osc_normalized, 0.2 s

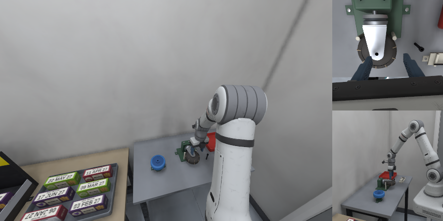R 504 -82 123, 0 0 -100, 27 -96 0, 65. Camera 13 147 744, 86 -3 -52, -4 -100 0

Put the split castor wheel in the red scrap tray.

[-0.019, 0.105, -0.021, 0.005, -0.002, -0.082, -0.91]
